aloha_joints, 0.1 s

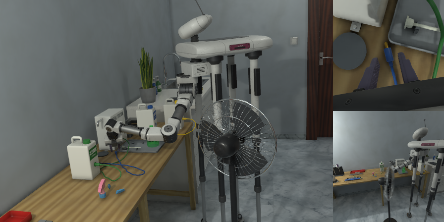R joints -53 58 81 96 -84 -86 57, 741 -81 39, -7 -49 -87, -99 11 1, 37. Torso joints 670. Base. Camera 946 1981 786, -26 -93 -25, -95 29 -9
[-0.918, 1.008, 1.409, 1.676, -1.464, -1.494, 1.001, 0.33, 0.670, 0.000, 0.000, 0.000]

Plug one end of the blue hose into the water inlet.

[-0.927, 0.995, 1.444, 1.680, -1.439, -1.453, 0.982, 0.33, 0.669, 0.000, 0.000, 0.000]
